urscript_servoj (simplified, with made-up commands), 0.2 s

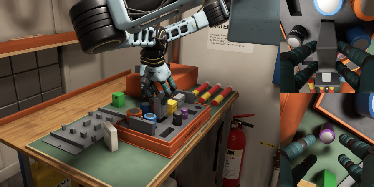R joints 61 28 -88 74 -112 72 107, 503 -140 976, 0 0 -100, -53 85 0, 34, tips 19 -25 131, 19 25 132, -19 26 131, -19 -26 131. L joints 65 36 -97 116 -116 65 84, 344 22 1045, 0 -26 -97, 100 1 -1, 22, tips 19 19 131, 19 -20 131, -19 -20 131, -19 19 131. Torso joints 939. Base. Camera -77 761 1382, 53 -77 -36, -83 -56 -1
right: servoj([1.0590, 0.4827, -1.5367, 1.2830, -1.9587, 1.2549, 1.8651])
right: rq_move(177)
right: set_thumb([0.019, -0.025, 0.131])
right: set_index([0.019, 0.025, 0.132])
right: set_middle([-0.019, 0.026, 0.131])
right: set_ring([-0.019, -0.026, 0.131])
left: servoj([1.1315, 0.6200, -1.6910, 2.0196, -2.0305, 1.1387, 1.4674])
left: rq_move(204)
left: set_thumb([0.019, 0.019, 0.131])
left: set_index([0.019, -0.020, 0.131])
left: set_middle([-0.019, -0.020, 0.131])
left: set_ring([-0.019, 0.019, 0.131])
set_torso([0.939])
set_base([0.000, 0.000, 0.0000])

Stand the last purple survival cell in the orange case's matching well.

right: servoj([1.0345, 0.4588, -1.5440, 1.2306, -1.9673, 1.2170, 1.8456])
right: rq_move(203)
right: set_thumb([0.019, -0.017, 0.131])
right: set_index([0.019, 0.019, 0.132])
right: set_middle([-0.019, 0.017, 0.131])
right: set_ring([-0.019, -0.017, 0.131])
left: servoj([1.0857, 0.5989, -1.7311, 1.9464, -2.0730, 1.0718, 1.4456])
left: rq_move(239)
left: set_thumb([0.019, 0.005, 0.127])
left: set_index([0.019, 0.000, 0.123])
left: set_middle([-0.019, -0.001, 0.123])
left: set_ring([-0.019, 0.001, 0.123])
set_torso([0.940])
